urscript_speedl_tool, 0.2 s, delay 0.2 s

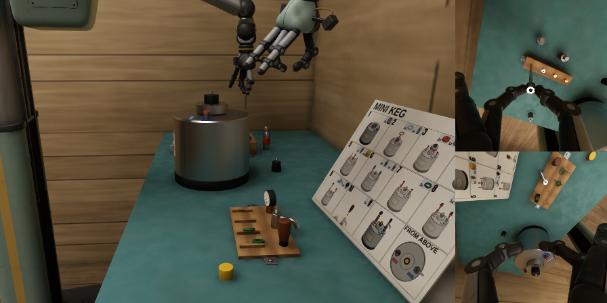R 136 47 808, -13 98 17, -81 -1 -58, 23, tips 0 -21 129, 23 102 129, 0 19 131, -23 103 129. L 74 163 1473, 0 100 1, 41 0 -91, 11, tips 0 14 145, 23 -103 129, 0 -14 146, -23 -101 131. Base. Camera 388, 0 28 96, 100 0 0

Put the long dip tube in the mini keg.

speedl(in_tool([0.000, 0.000, 0.000, 0.00, 0.00, 0.00]), a=5) # right
rq_move(209) # right
set_thumb([0.000, 0.000, 0.000]) # right
set_index([0.000, 0.000, 0.000]) # right
set_middle([0.000, 0.000, 0.000]) # right
set_ring([0.000, 0.000, 0.000]) # right
speedl(in_tool([-0.001, -0.002, -0.011, 0.00, 0.00, 0.00]), a=5) # left
rq_move(255) # left
set_thumb([0.000, -0.051, -0.022]) # left
set_index([0.000, 0.025, 0.020]) # left
set_middle([0.000, 0.074, -0.037]) # left
set_ring([0.000, 0.031, 0.026]) # left
set_base([0.000, 0.000, 0.00])
